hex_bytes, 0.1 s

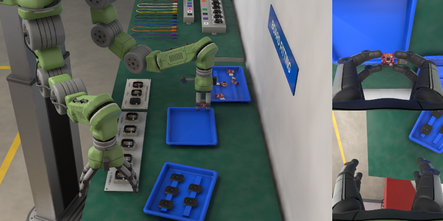R -161 895 963, 0 100 0, 99 0 13, 126, tips 18 -74 147, 18 74 147, -18 74 147, -18 -74 147. L 143 1017 1559, 1 100 0, 6 0 100, 24, tips 18 20 130, 18 -19 130, -18 -19 131, -18 20 131. Base. Camera 1883, 0 55 83, 100 0 0

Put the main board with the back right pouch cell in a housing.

8008008008008008000008008008008008008008008008008008008008B96F37FC8057F57F0EE7800800800800800800800800800800800800800800800
